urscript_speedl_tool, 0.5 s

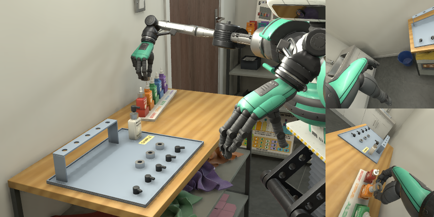R -82 485 1710, 1 100 0, -45 1 -89, 22, tips 15 28 124, 24 64 125, 7 66 125, -10 43 56, -22 41 51. L 165 362 766, 0 100 0, 99 0 15, 96, tips 15 12 123, 21 -106 124, 4 -106 125, -13 -107 122, -28 -104 102. Base. Camera 636, -1 34 94, 100 3 0

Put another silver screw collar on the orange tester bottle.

speedl(in_tool([0.001, 0.002, 0.062, 0.00, 0.00, 0.00]), a=5) # right
rq_move(235) # right
set_thumb([0.000, 0.000, 0.000]) # right
set_index([0.000, 0.000, 0.000]) # right
set_middle([0.000, 0.000, 0.000]) # right
set_ring([0.000, 0.000, 0.000]) # right
set_little([0.000, 0.000, 0.000]) # right
speedl(in_tool([0.000, 0.000, 0.000, 0.00, 0.00, 0.00]), a=5) # left
rq_move(0) # left
set_thumb([0.000, 0.000, 0.000]) # left
set_index([0.000, 0.000, 0.000]) # left
set_middle([0.000, 0.000, 0.000]) # left
set_ring([0.000, 0.000, 0.000]) # left
set_little([0.000, 0.000, 0.000]) # left
set_base([0.000, 0.000, 0.000])
